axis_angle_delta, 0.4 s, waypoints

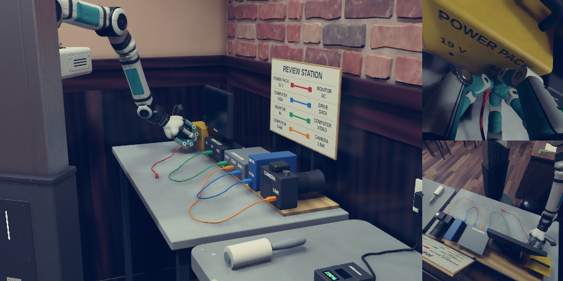R 726 -263 52, 40 -69 -60, -92 -30 -27, 2, tips 0 -8 141, 9 -3 141, 4 6 141, -3 12 143, -11 -9 144. Base. Camera -1182 -823 550, 94 24 -24, 25 -97 -1

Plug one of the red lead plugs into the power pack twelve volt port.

position: 0.1 -0.2 0.0; rotation: -0.64 -0.73 -0.24 0.4; gripper: 0.4; thumb: 0.0 -0.1 0.0; index: 0.1 -0.1 0.0; middle: 0.0 0.0 0.1; ring: 0.0 0.1 0.1; little: -0.1 0.0 0.1
base: 0.0 -0.1 -0.1
